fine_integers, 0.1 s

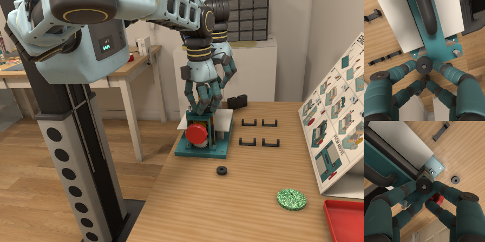R 407 -101 945, 0 0 -100, 69 -73 0, 22, tips 19 -19 131, 19 19 131, -19 12 129, -19 -11 129. L 426 98 943, 0 -1 -100, -93 36 0, 22, tips 18 19 131, 19 -19 131, -19 -11 128, -19 11 128. Base. Camera 546 -757 1257, -26 85 -46, 96 24 -10
40693,-10075,94487,29174,11568,32,2187,1874,-1890,13080,1857,1917,13130,-1857,1186,12897,-1857,-1100,12909,42602,9786,94336,17710,-25930,110,2176,1846,1871,13084,1857,-1925,13123,-1857,-1101,12825,-1857,1097,12812,0,0,0

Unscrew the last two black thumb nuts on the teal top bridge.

41753,-10647,94439,23560,20757,35,750,1874,-1690,13080,1857,1517,13030,-1857,1585,12997,-1857,-1501,13051,41399,9784,94286,25376,-18381,95,728,1849,1569,12984,1857,-1425,13023,-1857,-1601,13025,-1857,1697,13012,5,8,3
